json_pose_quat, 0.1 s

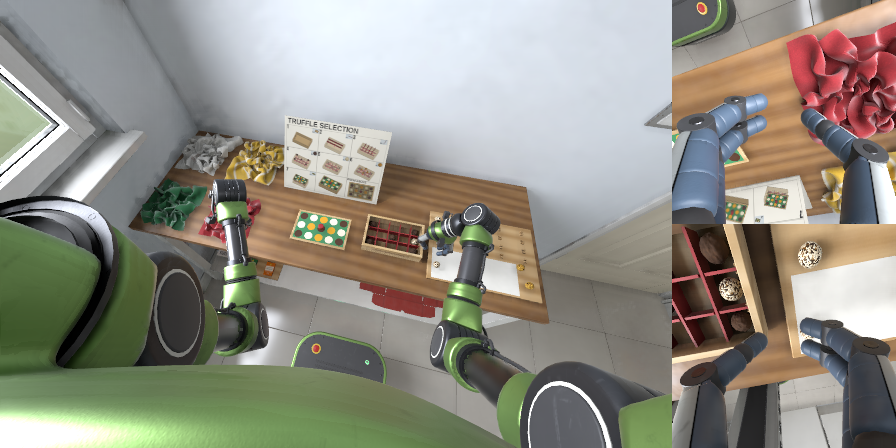R 533 -234 888, 0 -8 -100, -7 -99 7, 31, tips 0 -24 146, 12 23 146, -12 23 147. L 452 450 943, 0 0 -100, 39 92 0, 32, tips 0 25 145, 12 -24 146, -12 -24 147. Base. Camera 98 16 1709, 48 11 -87, 23 -97 0
{"right": {"position": [0.533, -0.234, 0.888], "rotation": [0.038, 0.999, -0.037, 0.000], "gripper": 0.031, "thumb": [0.000, -0.024, 0.146], "index": [0.012, 0.023, 0.146], "middle": [-0.012, 0.023, 0.147]}, "left": {"position": [0.452, 0.450, 0.943], "rotation": [0.001, 0.197, 0.980, 0.000], "gripper": 0.032, "thumb": [0.000, 0.025, 0.145], "index": [0.012, -0.024, 0.146], "middle": [-0.012, -0.024, 0.147]}, "base": [0.000, 0.000, 0.000]}

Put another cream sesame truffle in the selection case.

{"right": {"position": [0.508, -0.266, 0.873], "rotation": [0.002, 0.998, -0.055, -0.002], "thumb": [0.000, -0.025, 0.146], "middle": [-0.012, 0.023, 0.146]}, "left": {"index": [0.012, -0.023, 0.146]}}
